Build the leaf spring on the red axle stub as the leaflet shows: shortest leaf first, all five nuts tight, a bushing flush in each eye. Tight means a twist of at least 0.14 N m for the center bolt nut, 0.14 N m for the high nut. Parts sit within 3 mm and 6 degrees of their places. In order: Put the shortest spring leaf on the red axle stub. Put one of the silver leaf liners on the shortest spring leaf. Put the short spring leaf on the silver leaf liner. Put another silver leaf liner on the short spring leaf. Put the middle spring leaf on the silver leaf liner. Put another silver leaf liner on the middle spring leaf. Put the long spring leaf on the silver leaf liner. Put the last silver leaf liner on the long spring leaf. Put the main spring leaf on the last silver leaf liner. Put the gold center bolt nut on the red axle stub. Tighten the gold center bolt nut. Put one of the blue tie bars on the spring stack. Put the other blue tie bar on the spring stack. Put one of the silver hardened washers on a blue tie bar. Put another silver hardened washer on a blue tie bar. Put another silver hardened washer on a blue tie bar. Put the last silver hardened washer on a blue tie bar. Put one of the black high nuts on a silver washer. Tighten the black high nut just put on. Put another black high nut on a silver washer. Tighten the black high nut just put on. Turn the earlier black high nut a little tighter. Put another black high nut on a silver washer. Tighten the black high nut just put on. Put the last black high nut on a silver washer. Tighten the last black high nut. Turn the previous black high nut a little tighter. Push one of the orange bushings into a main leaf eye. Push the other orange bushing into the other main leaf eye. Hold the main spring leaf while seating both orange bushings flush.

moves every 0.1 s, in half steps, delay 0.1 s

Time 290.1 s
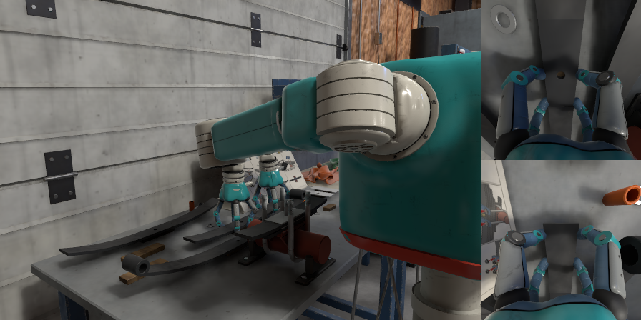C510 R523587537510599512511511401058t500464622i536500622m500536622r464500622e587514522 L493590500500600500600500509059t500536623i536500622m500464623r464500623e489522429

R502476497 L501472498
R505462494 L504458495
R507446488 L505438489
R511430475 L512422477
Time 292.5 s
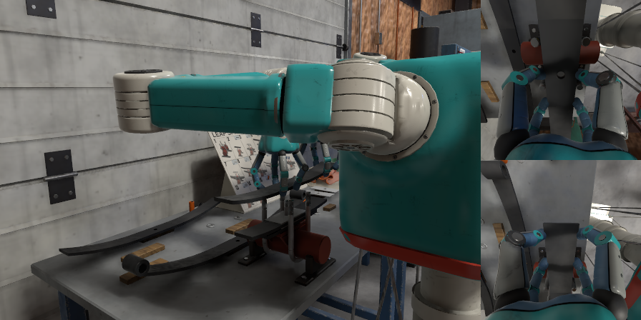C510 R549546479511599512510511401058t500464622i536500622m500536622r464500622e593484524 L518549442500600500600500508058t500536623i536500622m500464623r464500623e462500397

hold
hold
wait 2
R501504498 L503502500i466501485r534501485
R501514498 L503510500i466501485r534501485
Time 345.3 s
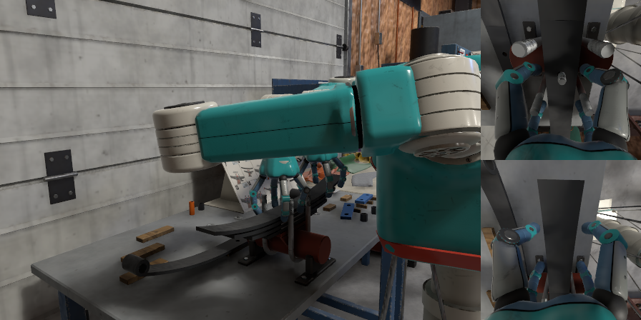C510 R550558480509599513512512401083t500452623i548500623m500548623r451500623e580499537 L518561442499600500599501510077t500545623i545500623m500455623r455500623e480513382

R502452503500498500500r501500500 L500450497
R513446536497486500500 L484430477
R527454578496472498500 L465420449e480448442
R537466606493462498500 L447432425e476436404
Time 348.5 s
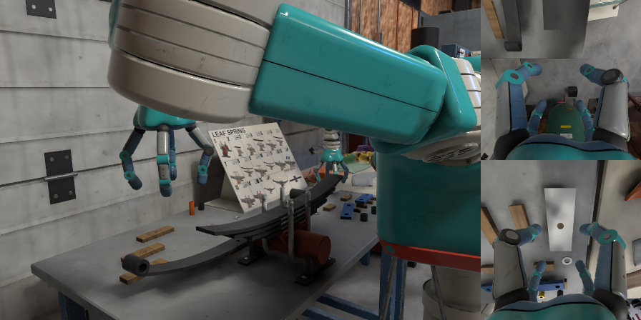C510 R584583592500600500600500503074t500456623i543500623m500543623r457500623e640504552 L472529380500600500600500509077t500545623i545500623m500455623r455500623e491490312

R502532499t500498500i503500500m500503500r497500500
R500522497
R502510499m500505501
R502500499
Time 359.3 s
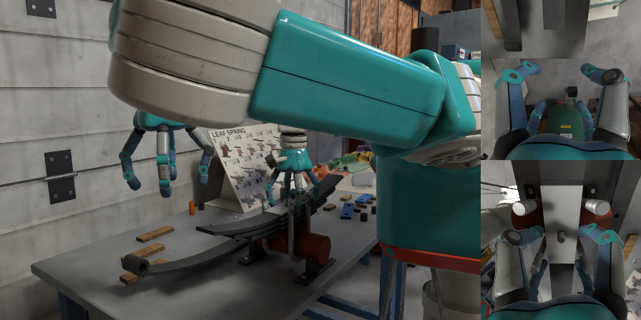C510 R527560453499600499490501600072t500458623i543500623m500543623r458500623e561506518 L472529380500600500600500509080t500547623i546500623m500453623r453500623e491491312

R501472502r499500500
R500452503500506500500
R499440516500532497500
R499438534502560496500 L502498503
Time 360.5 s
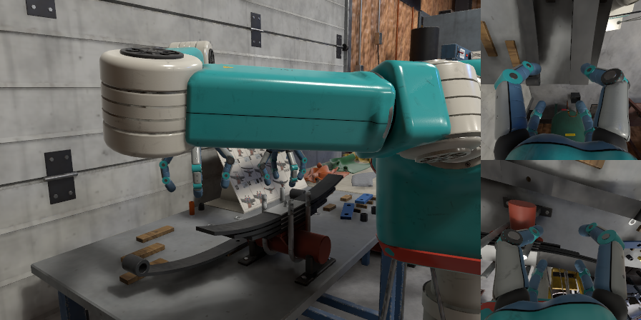C510 R525553478505600506599494515073t500457623i543500623m500543623r457500623e571498529 L480541418500600500600500509080t500547623i547500623m500453623r453500623e476502347

R498534552511596501500 L529546616
R496534551511596504500 L529550612
R496532551512594506500 L527554610
R498532550514594505500 L526556609
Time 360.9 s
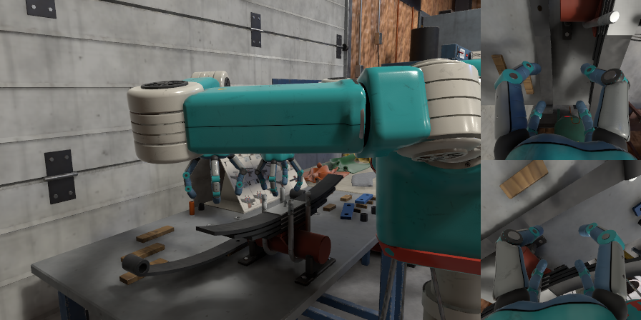C510 R524561490508599509584498445073t500457623i543500623m500543623r457500623e574501533 L486553443500600500600500510080t500547623i547500623m500453623r453500623e477508373

R498534550514594505500 L526562606
R498536550515592506500 L523568598
R496536544513580507500 L516576566
R499538534511564507500 L508580529
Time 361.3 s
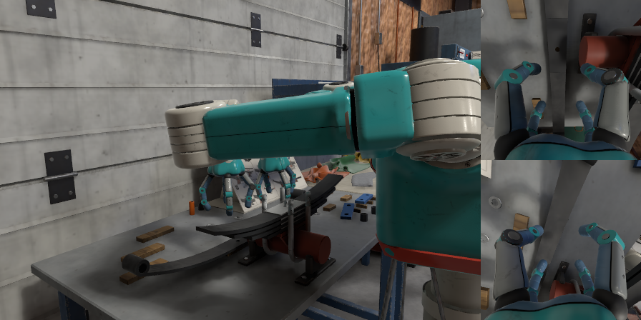C510 R523569500511599513537508407073t500457623i543500623m500543623r457500623e576503534 L490566463500600500600500509080t500547623i547500623m500453623r453500623e483513389

R500532520508542504500e500512500 L502562506
R501522507504520502500 L502538499500498500500
R501510502501508502500 L502516499
L502502499
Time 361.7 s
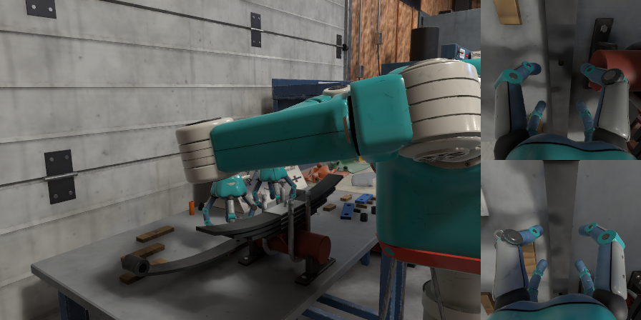C510 R523576504512598514510513401073t500457623i543500623m500543623r457500623e576507535 L491578465500600499599500510080t500547623i547500623m500453623r453500623e487521393

hold
hold
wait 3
R504514502 L497516500498502497500t500497500i496500500m500504500r504500500
R505530504500498500500 L496534501495502494500t500493500i490500500m500510500r510500500
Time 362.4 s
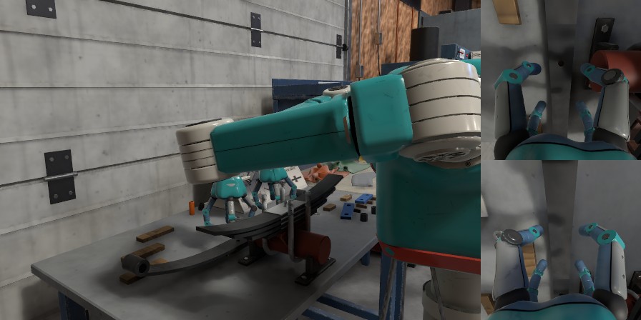C510 R523576504512598514510513401073t500457623i543500623m500543623r457500623e576507535 L490579465500600500599500510080t500547623i546500623m500454623r453500623e487521394

R505538504 L500546500t500497500i496500500m500504500r504500500
R505536504 L500546497501500502500t500501500i502500500m500498500r498500500
R505528504 L502536496504500505500t500503500
R504520502 L502522499505500506500
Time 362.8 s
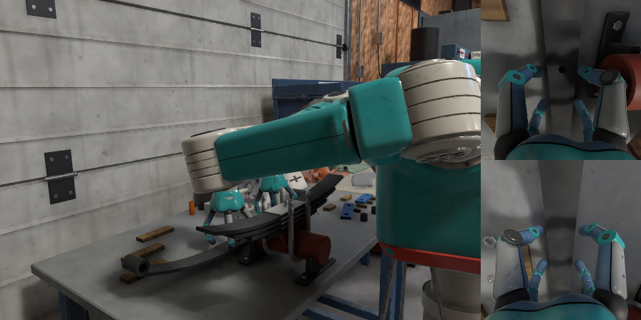C510 R523583505512598514511513401073t500457623i543500623m500543623r457500623e576511535 L490588465503600498600498509071t500543623i542500623m500458623r458500623e488525394

R503510500 L503508500
hold
hold
L502498499
L502502499
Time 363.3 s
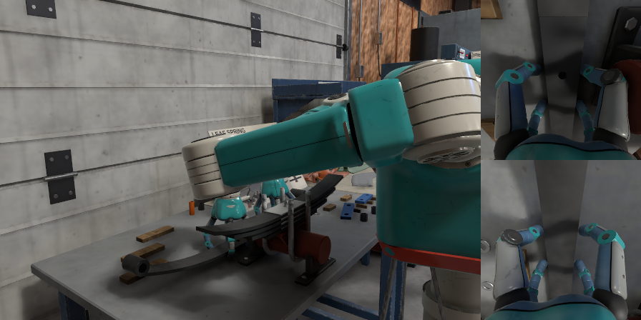C510 R524587506512598514511513401073t500457623i543500623m500543623r457500623e577513535 L490591465500600500600500509076t500545623i545500623m500455623r455500623e488527394

L500506500
L500508500
L502496499
hold
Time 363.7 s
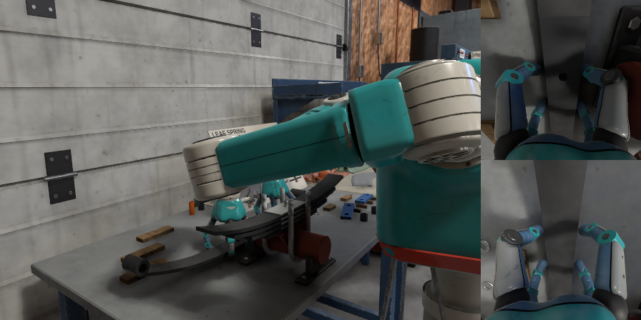C510 R524586506512598514511513401073t500457623i543500623m500543623r457500623e577513535 L490592465500600500600500509076t500545623i545500623m500455623r455500623e489527394

hold
hold
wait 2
L502492499
L502486499
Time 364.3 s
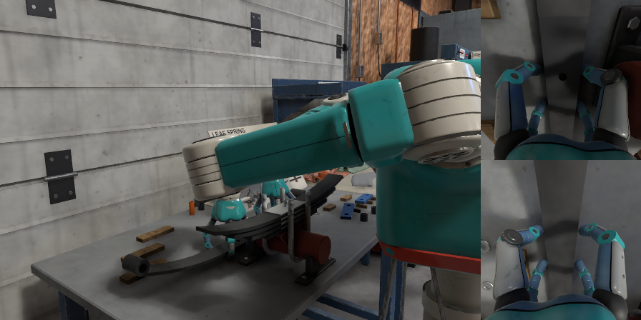C510 R524587506512598514511513401073t500457623i543500623m500543623r457500623e577513535 L490592465500600500600500509077t500545623i545500623m500455623r455500623e489527394

hold
L500494500
hold
L502496499
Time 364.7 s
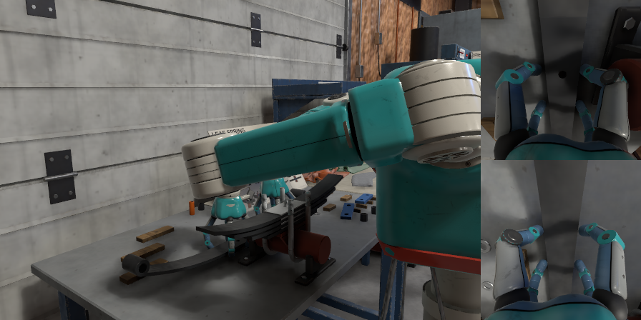C510 R524587506512598514511513401073t500457623i543500623m500543623r457500623e577513535 L490591465500600500600500509077t500545623i545500623m500455623r455500623e488526394

Rt500504500i496500500m500496500r504500500 Lt500496500i496500500m500504500r504500500
Rt500505500i495500500m500495500r505500500 Lt500495500i495500500m500505500r505500500
Rt500505500i495500500m500495500 Lt500495500i495500500m500505500r505500500
Rt500505500i495500500m500495500r505500500 Lt500501500i495500500m500505500r505500500
Rt500499500i499500500m500495500r499500500 Lt500501500i495500500m500505500r499500500
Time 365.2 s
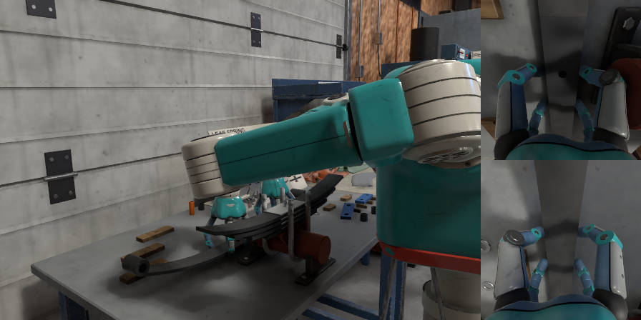C510 R524587506512598514511513401066t500461623i540500623m500540623r460500623e577513535 L490590465500600500600500509070t500542623i541500623m500459623r458500623e488526394

Rt500508498i488500498m500488498r512500498 Li495500500m500505500r499500500
Rt500518495i475500493m500476493r525500493 Li495500500m500505500
Rt500525492i466500487m500467487r534500487 Li495500500m500505500
Ri468500487 Lt500495500i494500499m500506499r507500499
Lt500484497i481500494m500519494r522500495
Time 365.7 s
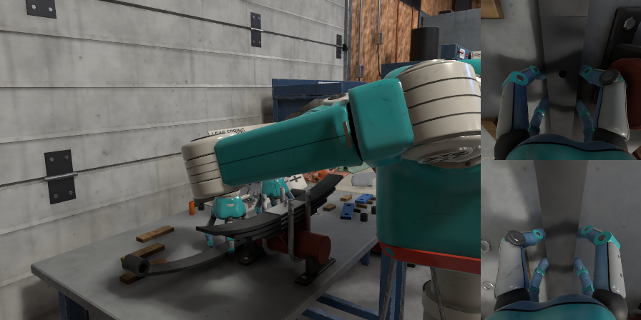C510 R524587506512598514511513401059t500464623i536500623m500536623r464500623e577513535 L490590465500600500600500509063t500542623i535500623m500465623r459500623e488526394

Lt500475493i469500487m500531487r535500488
Lt500474491i466500484m500534484r537500486
hold
hold
Lt500476492
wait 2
R502492499 L502492499
R502488499 L502488499
R502482499 L502482499
R502476499 L502472499
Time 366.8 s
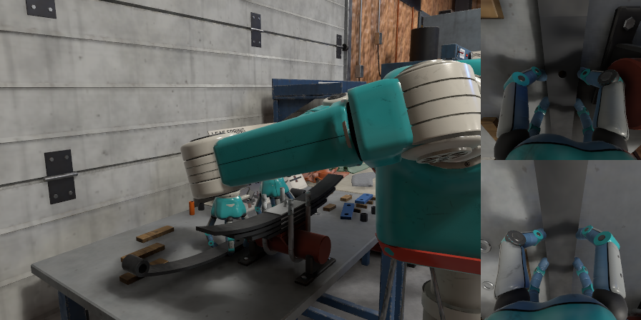C510 R524586506512598514511513401059t500464623i536500623m500536623r464500623e577513535 L490590465500600500600500509059t500539622i533500622m500467622r461500623e488526393

R502464499 L503456500
R503452498 L504442499
R506436495 L506420495
R508422494 L509408493
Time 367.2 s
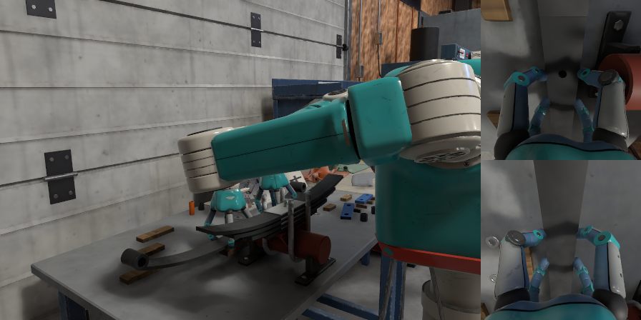C510 R524580506512598514511513401059t500464623i536500623m500536623r464500623e577509535 L490585465500600500600500509059t500539622i533500622m500467622r461500623e487523393

R513418490 L513406490500500500500
R516420488500498500500 L517412489
R518422484 L521414484
R522424480 L527416479500498500500
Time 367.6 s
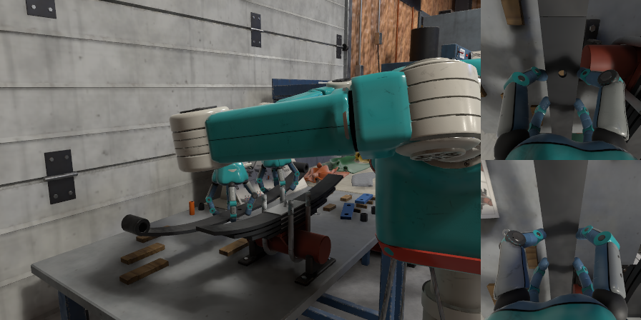C510 R526563504512598515512513402058t500464623i536500623m500536623r464500623e579500537 L492567463500600500600500510059t500539622i533500622m500467622r461500623e484514391

R527426476 L530416477
R529426475 L532418475
R529428475498498501500 L532418475
R532432473 L535422473
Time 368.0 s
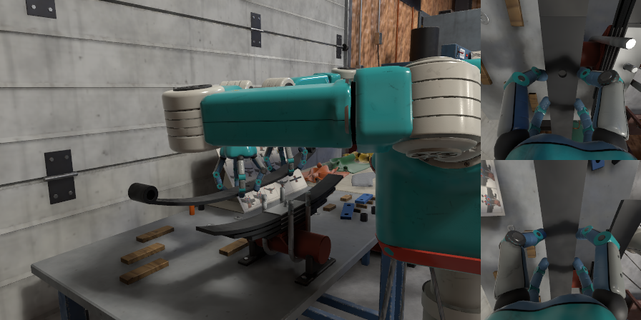C510 R532546499512598515512513402058t500464623i536500623m500536623r464500623e582489538 L498550458500600500599500511059t500539622i533500622m500467622r461500623e482504388

R541444465e504484499 L543436467500500500500e495456484
R548458458e508472497 L552452460e494462479
R554478453e506472495 L558470455500500500500e494480479
R558492450e502486496 L562486452e495494484
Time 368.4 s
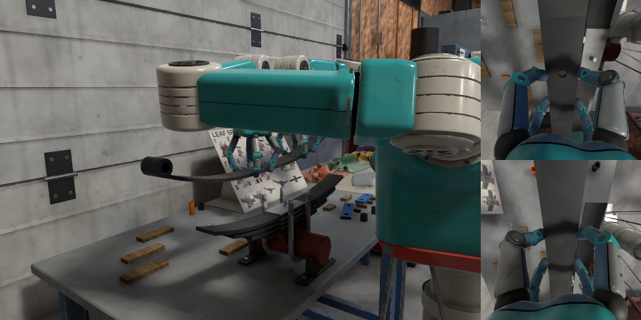C510 R541535492511598515513513402059t500464623i536500623m500536623r464500623e584483537 L508539450499600500599501512058t500539622i533500622m500467622r461500623e481498384

R548512458e498498497 L551504461499500498500e495504486
R534528469i469499487m499469487r531499487 L538520471e495508491
R518534481499500498500i469499487m499469487r531499487e493510501 L522526483e496520495
R508532491i469499487m499469487r531499487e491520502 L511522494500500500500e497522500
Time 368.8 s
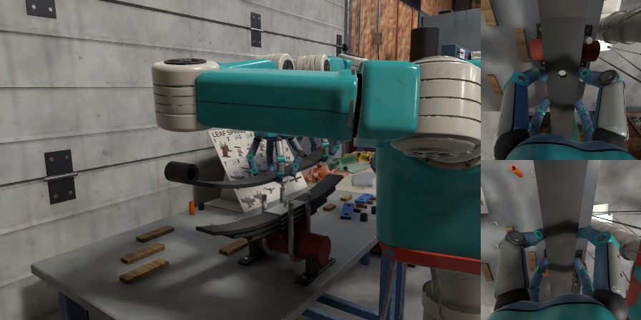C510 R550539484511598515513513402059t500464623i536500623m500536623r464500623e584484537 L517543443500600500599500512059t500539622i533500622m500467622r461500623e480499382

R504522495i469499487m499469487r531499487 L506512498e499510498
R503514498498500501500i469499487m499469487r531499487 L504504499e499504498
Ri469498487m499469487r531498487 L503496500e499500498
Ri469498487m499469487r531498487
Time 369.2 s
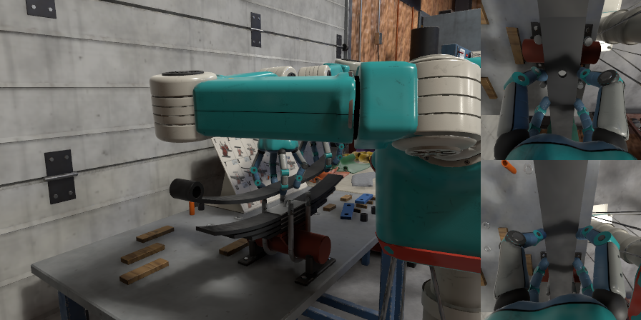C510 R551544484511598514514513402058t500464623i536500623m500536623r464500623e583487537 L518548442500600500599500512059t500539622i533500622m500467622r461500623e480503381

Ri469498487m499469487r531498487
R502496496i469498487m499469487r531498487
Ri469498487m499469487r531498487
Ri469498487m499469487r531498487
Ri469498487m499469487r531498487
Ri469498487m499469487r531498487
Ri469498487m499469487r531498487
Ri469498487m499469487r531498487
R502498496i469498487m499469487r531498487
R503506498i469498487m499469487r531498487 L504496499
R503514498i469498487m499469487r531498487 L504506499
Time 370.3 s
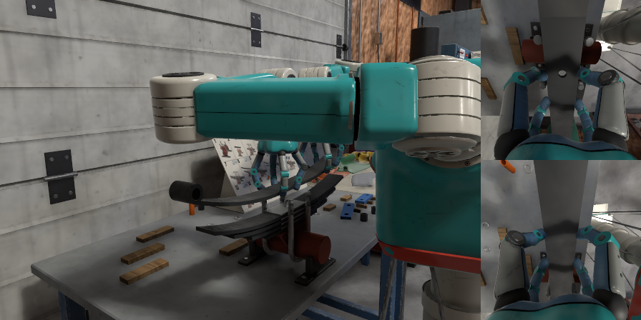C510 R551545483512598514514513402058t500464623i536500623m500536623r464500623e583487537 L518549442500600499599500512059t500539622i533500622m500467622r461500623e480503381

R500518497i469498487m499469487r531498487 L503512500
R500518497i469498487m499469487r531498487 L503510500
R503514498i469498487m499469487r531498487 L504504499
R503508498i469498487m499469487r531498487 L504498499
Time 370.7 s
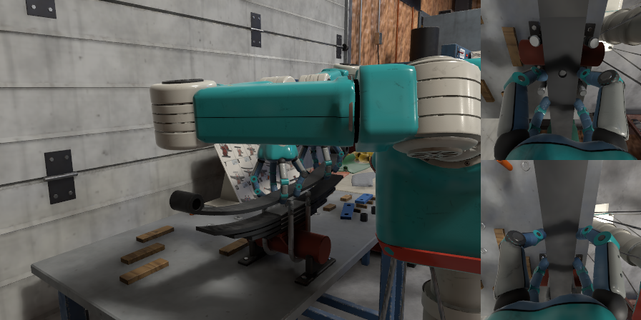C510 R550550484512598514514513402058t500464623i536500623m500536623r464500623e582490538 L518554442500600499599500512059t500539622i533500622m500467622r461500623e480506381

R502502496i469498487m499469487r531498487 L504494499
Ri469498487m499469487r531498487 L503490500500500500500
Ri469498487m499469487r531498487
Ri469498487m499469487r531498487
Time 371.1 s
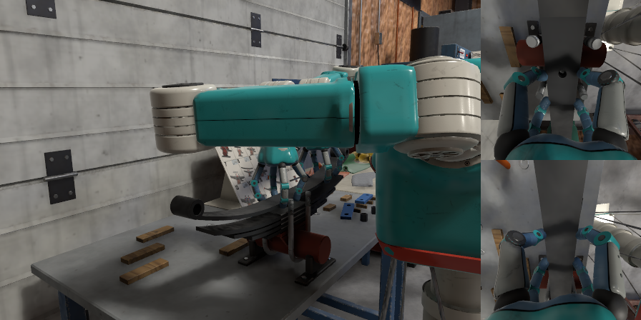C510 R551551483512598514514513402058t500464623i536500623m500536623r464500623e582491538 L518555442500600499599500512059t500539622i533500622m500467622r461500623e480506381

R503496498i469498487m499469487r531498487
R503498498i469498487m499469487r531498487 L506488501
R503500498i469497487m499469487r531497487 L506492501
R503500498i469497487m499469487r531497487 L506494501
R502502499i469497487m499469487r531497487 L503494500
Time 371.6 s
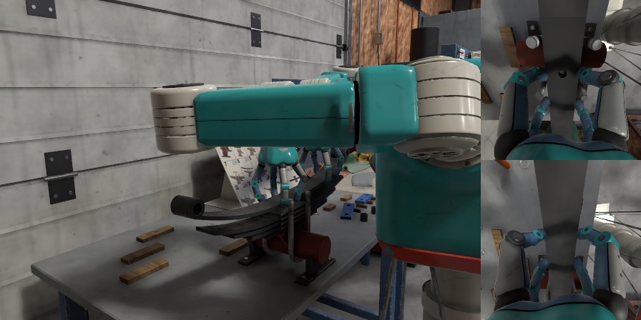C510 R551552484511598514513513402058t500464623i536500623m500536623r464500622e582491538 L518555442500600499599500512059t500539622i533500622m500467622r461500623e480507382

R500502497i469497487m499469487r531497487 L503494500
R502502496i469497487m499469487r531497487 L504494499
R503502498i469497487m499469487r531497487 L504494499
R503502498i469497487m499469487r531497487 L503494500
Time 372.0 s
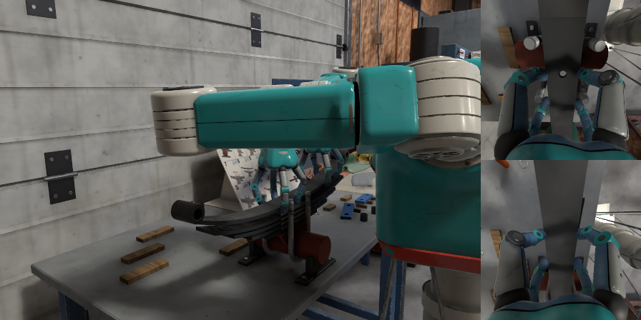C510 R551553484511598514514513402058t500464623i536500623m500536623r464500623e582492538 L518557442500600499599500512059t500539622i533500622m500467622r461500623e480508381

Ri469497487m499469487r531497487
R502498496i469497487m499469487r531497487
Ri469497487m499469487r531497487
Ri469497487m499469487r531497487
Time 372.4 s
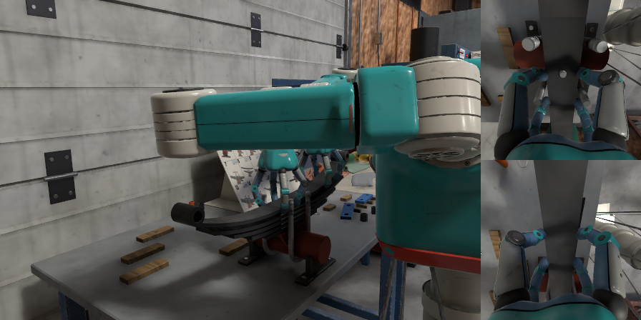C510 R551554484512598514513513402058t500464623i536500623m500536623r464500622e582493538 L518558442500600499599500512059t500539622i533500622m500467622r461500623e480508381

Ri469497487m499469487r531497487
R502498499i469497487m499469487r531497487 L504490499
R502502499i469497487m499469487r531497487 L504494499
R503502498i469497487m499469487r531497487 L504494499
R502500496i469497487m499469487r531497487 L503494500
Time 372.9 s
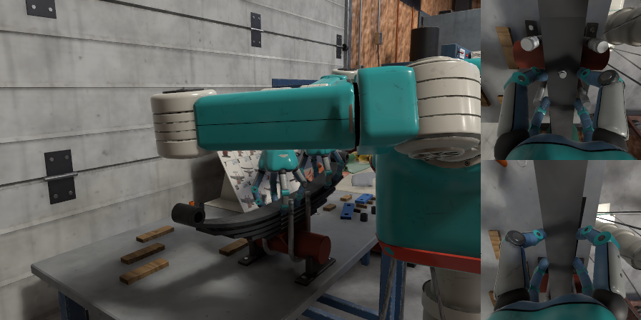C510 R551555484511598514514513402058t500464623i536500623m500536623r464500622e582493538 L518559442500600499599500512059t500539622i533500622m500467622r461500623e480509381

Ri469497487m499469487r531497487
Ri469497487m499469487r531497487
Ri469497487m499469487r531497487
Ri469497487m499469487r531497487
R502498499t500517495i476498492m499476492r524498492 L504500499t500482495i474500490m500526490r527500491
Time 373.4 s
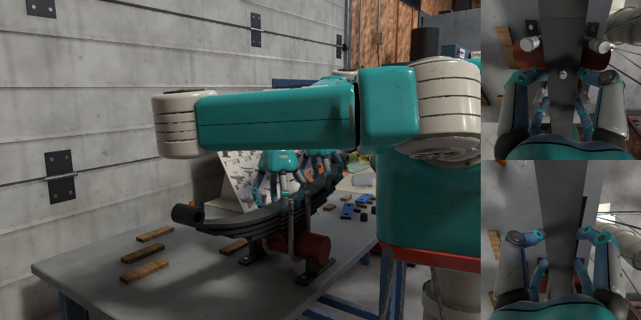C510 R551556484511598514513513402058t500464623i536500623m500536623r464500622e581494538 L518559442499600499599501512058t500539622i533500622m500467622r461500623e480509382

Rt500506498i491499498m500491498r509499498 Lt500494499i491500498m500509498r510500498
Rt500499500i501500500m500501500r499500500 Lt500501500i501500500m500499500r499500500
Rt500498500i502500500m500502500r498500500 Lt500502500i502500500m500498501r498500500
Rt500498500i503500500m500503500r498500500 Lt500502500i503500500m500497501r498500500
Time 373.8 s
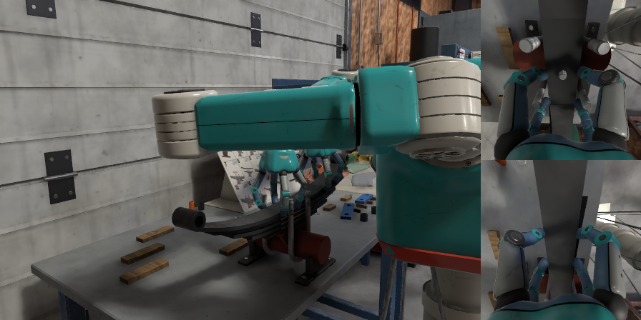C510 R551556484511598514513513402062t500462623i537500623m500537623r462500623e581494538 L518559442499600500599501512062t500541623i535500623m500466622r458500623e480509382

Rt500497500i504500500m500503500r497500500 Lt500503500i503500500m500496501r498500500
Rt500491500i511500500m500510500r491500500 Lt500505500i509500500m500489501r496500500
Rt500490500i512500500r490500500 Lt500505500i510500500m500488501r496500500
Rt500494500i512500500m500506500r493500500 Lt500501500i507500500m500492500r499500500
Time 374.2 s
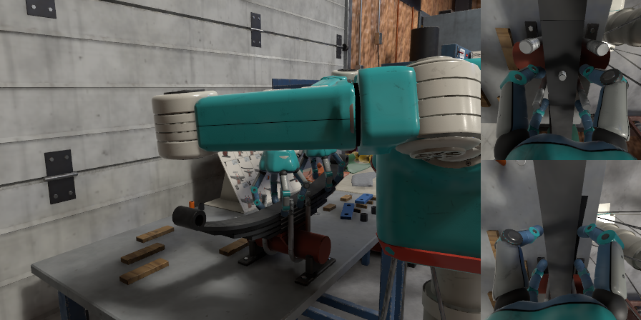C510 R551556483511598514514512402075t500455623i543500623m500544623r456500623e581494538 L518559442500600500599500512073t500545623i541500623m500459623r455500623e480509382

Rt500499500i509500500r498500500 Lt500499500i502500500m500498500
R502492499i501500500 L502492499t500498500
R503472500i497500500 L502472499
R507446509498496501500 L497448492
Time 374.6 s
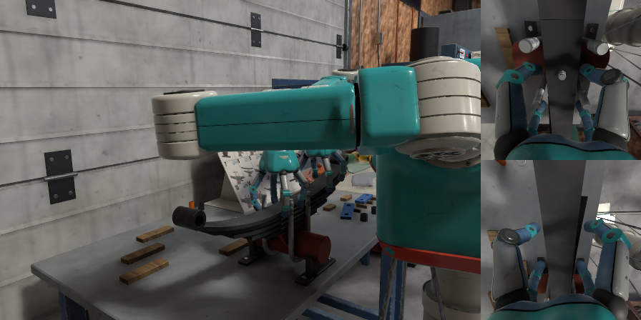C510 R551554484511598514514512402082t500452623i551500623m500547623r452500623e582492538 L518557442500600499599500512077t500545623i545500623m500455623r455500623e480508382

R518422537496488501500 L477434467
R529410564496482501500 L454432437
R539420586496480501500 L438444414
R546438601493478501500 L431458404
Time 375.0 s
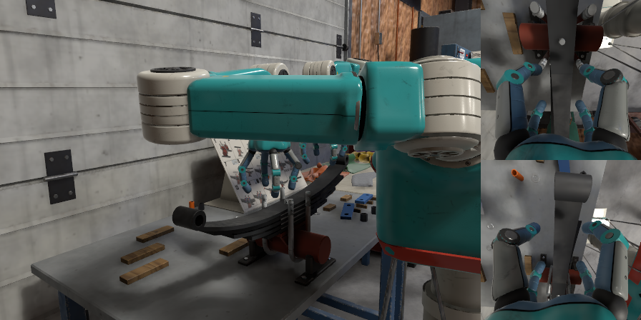C510 R555539494509599512523510403082t500452623i549500623m500547623r452500623e593486543 L511545432500600500599500512077t500545623i545500623m500455623r455500623e477502373

R556464606493476501500 L430466403
R568488604496476501500 L428468404500500500500
R577520592496478501500 L428468401
R581548579496478501500 L428468401e531474383
